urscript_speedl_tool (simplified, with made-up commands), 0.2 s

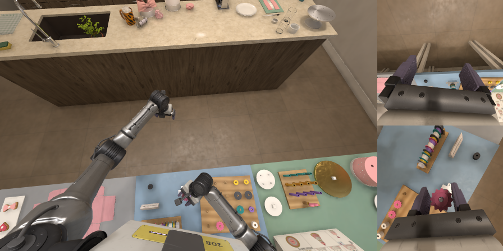R -20 767 -102, -48 77 -42, -66 0 75, 46. L -142 730 352, 0 100 0, 99 0 -15, 94. Base. Camera 1002, 0 93 36, 100 0 0

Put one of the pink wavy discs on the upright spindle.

right: speedl(in_tool([-0.019, -0.002, 0.017, 0.01, 0.21, 0.01]), a=5)
right: rq_move(141)
left: speedl(in_tool([0.000, 0.000, 0.000, 0.00, 0.00, 0.00]), a=5)
left: rq_move(0)
set_base([0.000, 0.000, 0.00])
